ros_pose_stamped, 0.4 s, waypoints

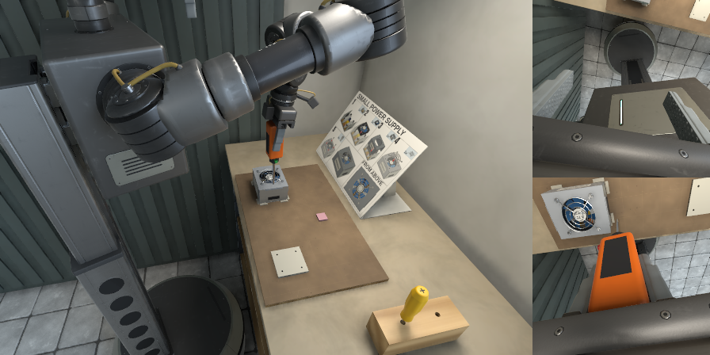R 402 -106 267, -17 4 -99, -24 -97 0, 42. L 270 60 593, 0 0 -100, -35 -94 0, 110. Base. Camera 1 -700 703, 42 66 -62, 85 -53 1
right_pose: {position: {x: 0.4017, y: -0.1059, z: 0.2673}, orientation: {x: -0.989, y: 0.121, z: 0.085, w: 0.011}}
right_gripper: {position: 0.0418}
left_pose: {position: {x: 0.2698, y: 0.0600, z: 0.5930}, orientation: {x: -0.984, y: 0.179, z: 0.002, w: 0.001}}
left_gripper: {position: 0.1100}
base: {forward: 0.0000, left: 0.0000, turn_left: 0.000}

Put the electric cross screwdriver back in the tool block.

right_pose: {position: {x: 0.4261, y: -0.2532, z: 0.2682}, orientation: {x: -0.986, y: 0.140, z: 0.088, w: 0.012}}
right_gripper: {position: 0.0299}
left_pose: {position: {x: 0.2698, y: 0.0592, z: 0.5930}, orientation: {x: -0.984, y: 0.179, z: 0.002, w: 0.001}}
base: {forward: 0.0000, left: 0.0000, turn_left: -0.001}
